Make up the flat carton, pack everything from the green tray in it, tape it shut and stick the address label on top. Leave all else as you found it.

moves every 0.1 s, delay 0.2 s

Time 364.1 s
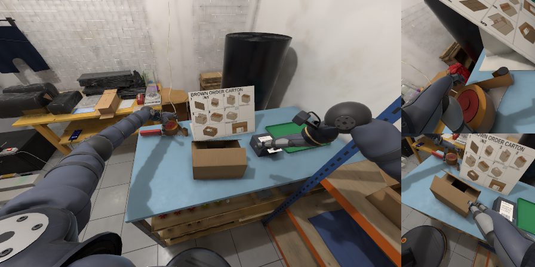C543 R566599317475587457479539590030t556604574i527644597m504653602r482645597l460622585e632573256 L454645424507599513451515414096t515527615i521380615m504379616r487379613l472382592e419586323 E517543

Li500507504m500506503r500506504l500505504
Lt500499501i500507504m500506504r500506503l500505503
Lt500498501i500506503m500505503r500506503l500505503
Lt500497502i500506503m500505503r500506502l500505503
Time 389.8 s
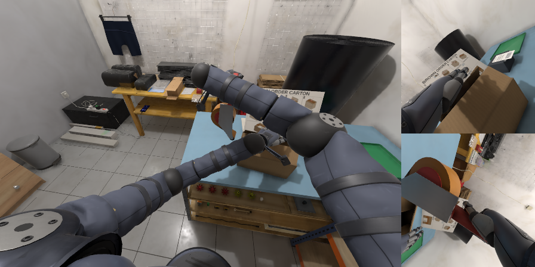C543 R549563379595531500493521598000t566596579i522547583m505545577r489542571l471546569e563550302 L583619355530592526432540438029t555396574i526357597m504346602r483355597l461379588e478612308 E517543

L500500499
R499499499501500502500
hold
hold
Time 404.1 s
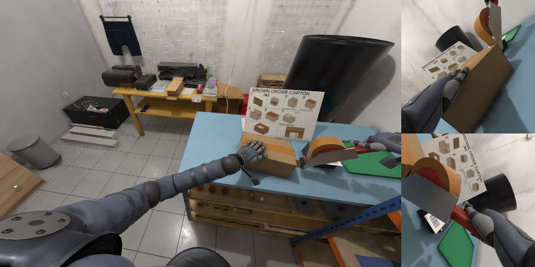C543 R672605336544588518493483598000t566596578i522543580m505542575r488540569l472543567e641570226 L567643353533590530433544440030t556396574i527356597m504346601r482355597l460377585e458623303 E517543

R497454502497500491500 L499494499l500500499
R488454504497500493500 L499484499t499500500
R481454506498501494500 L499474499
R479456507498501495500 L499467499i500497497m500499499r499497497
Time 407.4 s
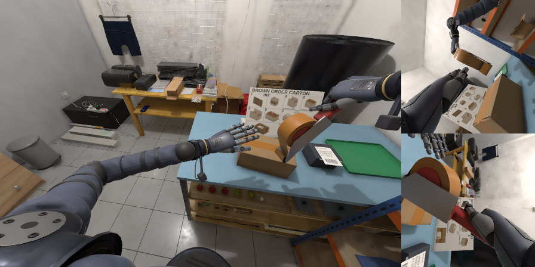C543 R613562348547579540436499577000t566596578i522543580m505542575r488540569l472543567e637560248 L540607345567560544431572506030t555396575i527356597m504347602r482355597l460377585e414602310 E517543

R458496506498486504500 L478486496512512495500
R459497506498486504500 L478485496512512495500
R459497507498486504500 L479485496512512495500
R459497507498486504500 L479486496512512495500
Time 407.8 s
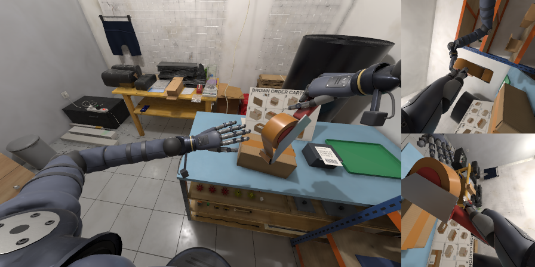C543 R597562351536581547423498564000t566596578i522543580m505542575r488540569l472543567e634560256 L532601344578548541439574529030t555396575i527356597m504347602r482355597l460377585e403589311 E517543

R459496507498486504500e485495524 L479486496512512495500
R459496506497487504500 L479485496512512495500
R459497506497487503500 L479485496512512495500
R459498507498486503500 L479486496512512495500
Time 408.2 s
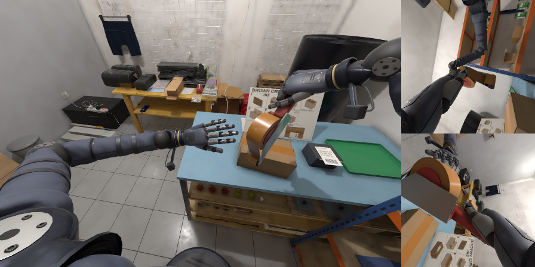C543 R578561354523583552411496546000t566596578i522543580m505542575r488540569l472543567e628560266 L523594341588534534453571553030t555396575i527356597m504347602r482355597l460377585e397580310 E517543

R459497507498486504500 L479485497512512495500
R460496507497487504500 L480485497512512495500
R460496507497487503500 L480485497512511495500
R459497507497486503500 L480484497512511494500
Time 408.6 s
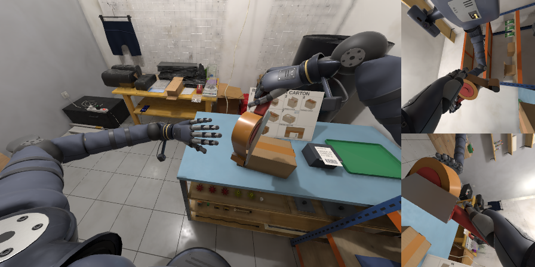C543 R557560358507584553403493524000t566596578i522543580m505542575r488540569l472543567e620560277 L512586339596519520472560575030t555396575i527356597m504347602r482355597l460377585e394576309 E517543

R459497507497486503500 L480485497512512494500
R459496507497486503500 L480485497512512495500
R459496507497487503500e469494520 L480484497512512495500
R459497507497487503500e468491519 L481484497512512495500
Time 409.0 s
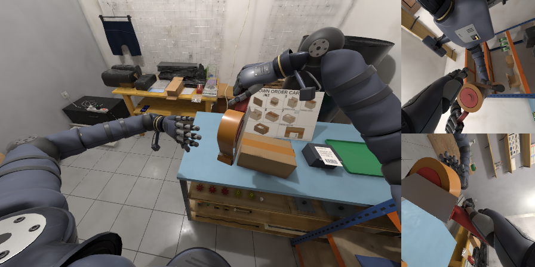C543 R538559361494586551401490504000t566596578i522543580m505542575r488540569l472543567e608560287 L503579337599508506491547588030t555396575i527356597m504347602r482355597l460377585e394574309 E517543

R460497507497486503500e464494519 L481484497512512495500
R460496507497486503500e461495517 L481484497512512495500
R459497507497487503500e458491515 L481484497512512494500e503494504
R468498505498490502500 L485488497510509496500e503498504
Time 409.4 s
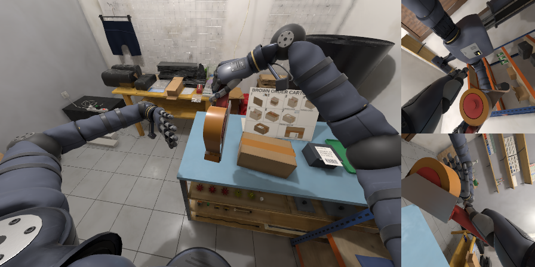C543 R519558365480587546402487483000t566596578i522543580m505542575r488540569l472543567e593557296 L494571335599501488511530595030t555396575i527356597m504347602r482355597l460377585e394572310 E517543

R486499502
hold
L503499499500500500500
R502498498498500500500
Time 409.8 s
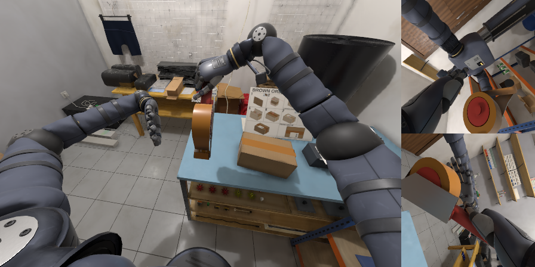C543 R506558367472587541406484469000t566596578i522543580m505542575r488540569l472543567e581554300 L487566333597498476524516596030t555396575i527356597m504347602r482355597l460377585e396570312 E517543

hold
hold
R499499499 B503500496
B512500483
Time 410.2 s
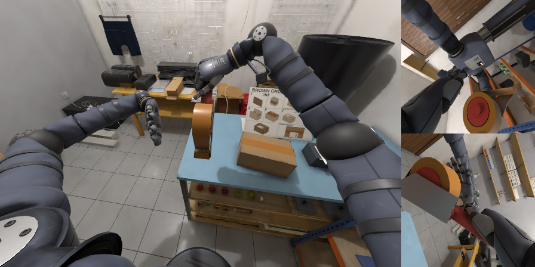C543 R506557367472587541406484469000t566596578i522543580m505542575r488540569l472543567e580554300 L488566333597498476524516596030t555396575i527356597m504347602r482355597l460377585e396570312 E517543

B525499464
R505501504497500500500 B536498446
R508502505 L506502505 B542497437
B544497436
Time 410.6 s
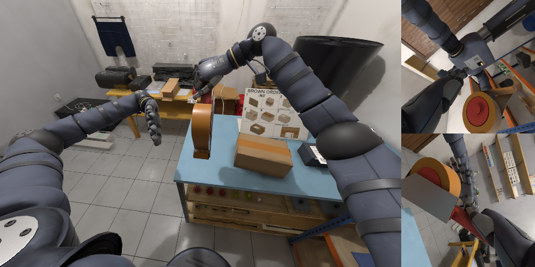C543 R506557367472587542406485469000t565596578i522543580m505542575r488540569l472543567e583554302 L488566334597498476524515596030t555396575i527356597m504347602r482355597l460377585e399570317 E517543

L502499498500501500500 B541497441
B535498450
L498498496 B524499466
R497498497 B512499484
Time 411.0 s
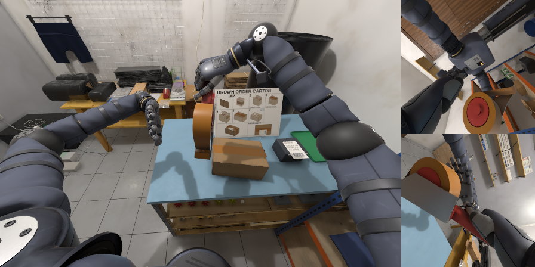C543 R507558367472587540406484470000t566596578i522543580m505542575r488540569l472543567e580554299 L488567333597498475525516596030t555396575i527356597m504347602r482355597l460377585e396570311 E517543

R495497496 L496498496
R495496495499500499500
hold
L501501500500499500500
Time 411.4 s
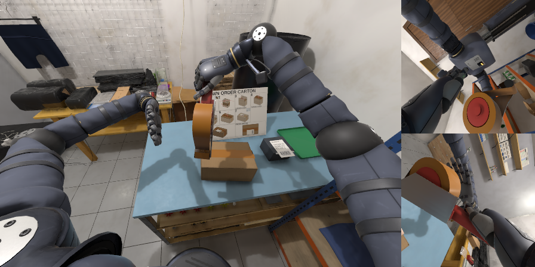C543 R506558367472587540406484469000t566596578i522543580m505542575r488540569l472543567e579554299 L488566333597498475525516595030t555396575i527356597m504347602r482355597l460377585e396570312 E517543

L502501502
hold
hold
hold
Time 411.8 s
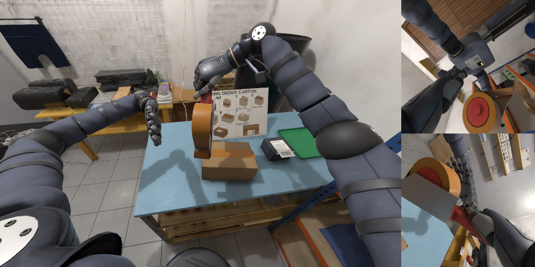C543 R506558367472587541406485469000t566596578i522543580m505542575r488540569l472543567e579554300 L487567333597498476524516596030t555396575i527356597m504347602r482355597l460377585e395570312 E517543

Lt510505501i499502501
Lt528530514i497505505m500505504r501502501
Lt526563530i495509507m500513506r502503502l503500501
Lt496592539i495511508m500519505r504509505l506500502
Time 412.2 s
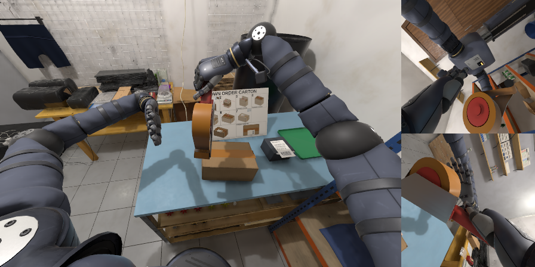C543 R506557367473587541406485469000t566596578i522543580m505542575r488540569l472543567e580554300 L487566333597498476524516596030t556396575i527356597m504347602r482355597l460377585e396570312 E517543

Lt451600524m500516501r504509504l508498499
Lt438577503l506498498
Lt452544490r501505501
Lt477519490
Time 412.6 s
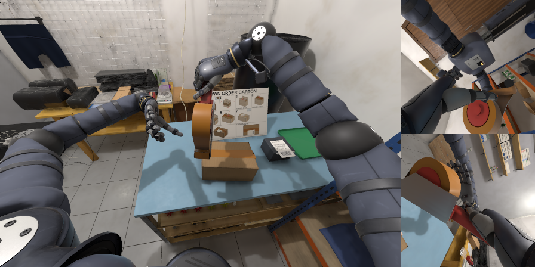C543 R506557367472587541406485469000t566596578i522543580m505542575r488540569l472543567e580554300 L487566333597498476524516596096t564491617i521369606m505367609r486364603l466376585e396570312 E517543

Lt495508493r500502501
Lt497500499i500504503m499503503r500503503l501501502
R500498500 Lt498496504i500506505m499505505r500505505l501503504
R501498501 L501499500
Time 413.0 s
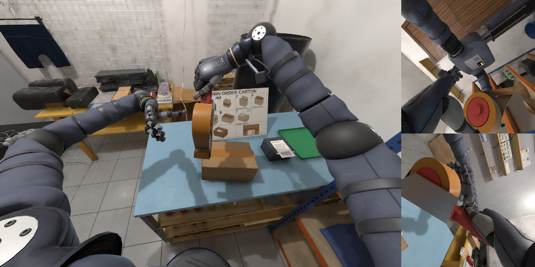C543 R506558367472587541406485469000t566596578i522543580m505542575r488540569l472543567e579554300 L487566333597498476524516596096t517535608i521370607m505370608r487369604l469375584e396570312 E517543

Li500501500m500501500r500503503l501503503
Lt500493504i500504503m500503501
Lt500499501i500501501m500501501
Lt500496502i500503502m500502502
